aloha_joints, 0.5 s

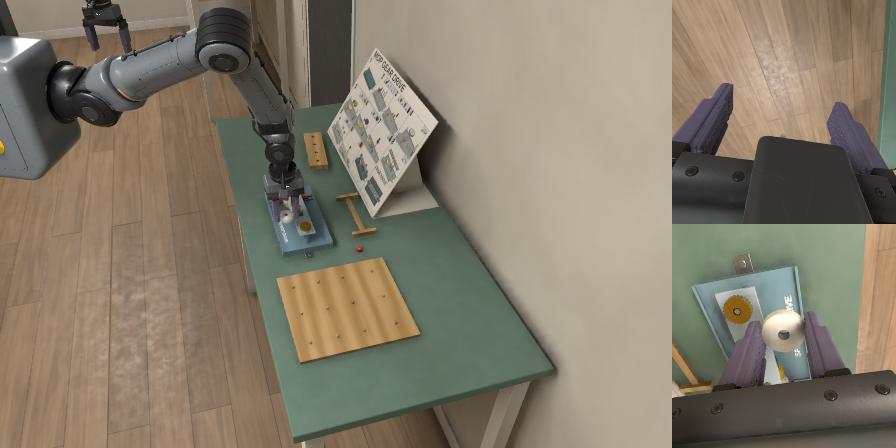R joints 13 122 -70 119 -30 6 72, 165 -596 118, 0 -1 -100, -45 89 -1, 39. L joints 124 4 -114 76 -78 38 159, 530 20 372, 0 0 -100, 0 -100 0, 94. Torso joints 610. Base. Camera -937 -936 1067, 75 14 -65, 18 -98 0
[2.161, 0.065, -1.994, 1.332, -1.356, 0.658, 2.782, 1.00, 0.225, 2.129, -1.221, 2.079, -0.517, 0.105, 1.250, 0.41, 0.610, 0.000, 0.000, 0.000]

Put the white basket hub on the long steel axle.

[2.161, 0.066, -1.994, 1.333, -1.356, 0.658, 2.782, 1.00, 0.175, 2.020, -0.984, 1.926, -0.701, 0.171, 1.271, 0.02, 0.610, 0.000, 0.000, 0.000]
